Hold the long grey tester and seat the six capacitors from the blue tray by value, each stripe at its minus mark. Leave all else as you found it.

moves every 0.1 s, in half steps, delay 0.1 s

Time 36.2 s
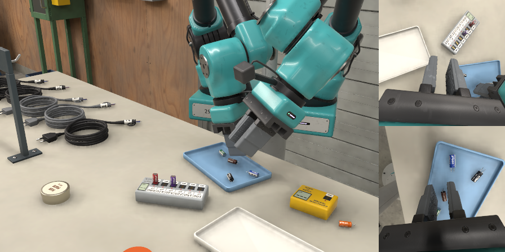C523 R529599449523596485443501418020 L522576409438578490474491596018

hold
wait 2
R500504500500500500495
R499510502
R499518502
R499520502
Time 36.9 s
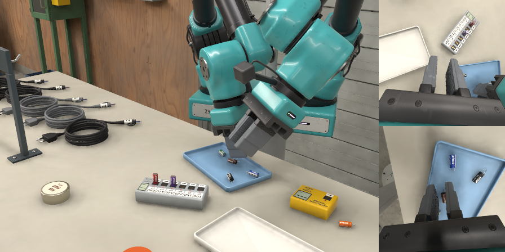C523 R529600449523596485443501418015 L522576409438578490474491596018

R500520500
R502518501
R500510503
R499504502500500500485
hold
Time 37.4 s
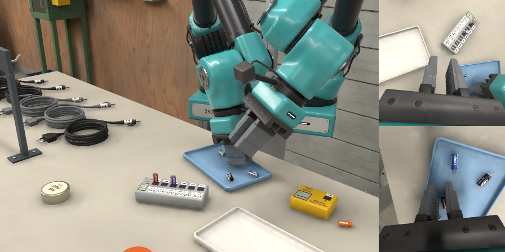C523 R529604450523596485443501418015 L522576409438578490474491596018

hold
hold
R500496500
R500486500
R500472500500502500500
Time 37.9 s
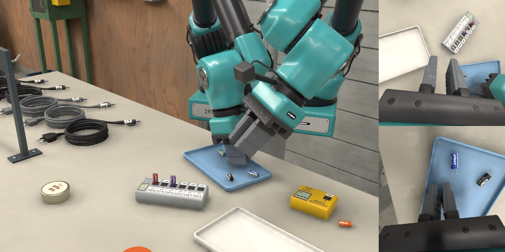C523 R528604450523596485443501418009 L522576409438578490474491596018

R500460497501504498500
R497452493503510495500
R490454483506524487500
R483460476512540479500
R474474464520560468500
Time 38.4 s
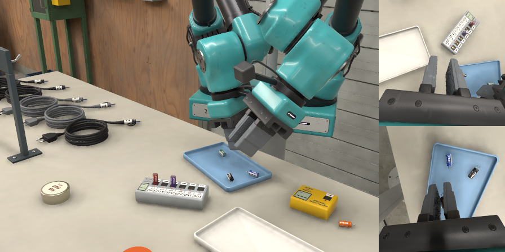C523 R528594448526595484435505424010 L522576409438578490474491596018

R468484455527574461500
R463492452535580456500
R460494453542582454500
R460498455548580453500
R462498456553580452500
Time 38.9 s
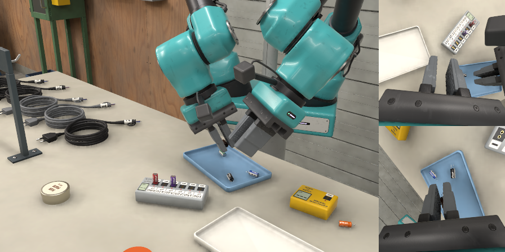C523 R519589437549586485413547487009 L522576409438578490474492596018

R465498459559574454500
R466500462564572454500
R470502467565566455500
R471502468571564454500 L497500500
R476500468574558457500 L485500504
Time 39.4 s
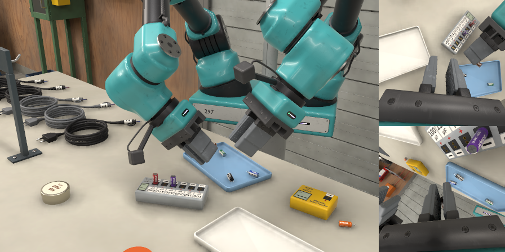C523 R509589425575565487466555576009 L522576409438578490474492596018

R479498471573550458500 L468500512
R484496477564540464500 L449500521
R487496484554530472500 L433500526
R492498490534518482500 L431498525
R497500493519510491500 L441500522
